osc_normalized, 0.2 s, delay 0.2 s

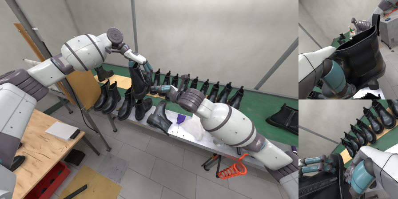R 624 57 337, 24 96 -15, 85 -28 -45, 0, tips 30 54 100, 26 59 153, 8 54 93. L 675 139 375, -7 -13 -99, 3 99 -14, 64, tips 21 -16 153, 29 -99 155, 6 -102 155. Base. Head 8 42. Camera 127 11 694, 74 10 -67, 14 -99 0

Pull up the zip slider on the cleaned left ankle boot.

[0.013, 0.063, 0.026, 0.000, 0.000, 0.000, 1.00, 0.000, 0.000, 0.000, 0.000, 0.000, 0.000, 0.000, 0.000, 0.000, 0.000, 0.000, 0.000, 0.000, 0.000, 0.000, 0.17, 0.000, 0.000, 0.000, 0.000, 0.000, 0.000, 0.000, 0.000, 0.000, 0.000, 0.000, 0.000, 0.000, 0.000]
